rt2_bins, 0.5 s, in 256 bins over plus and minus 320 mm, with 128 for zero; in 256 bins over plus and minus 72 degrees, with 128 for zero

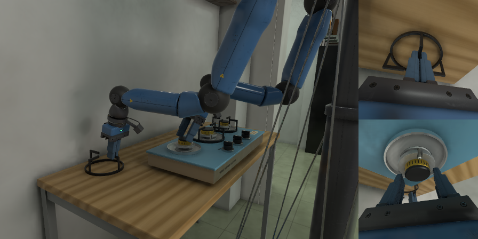R 363 215 124, 14 45 -88, -95 31 1, 61. L 513 439 63, 20 6 -98, -29 96 0, 6. Base. Camera -281 885 394, 69 -69 -22, -70 -71 2

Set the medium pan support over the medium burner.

0 129 125 136 128 128 128 1 126 125 138 128 128 128 254 128 128 128
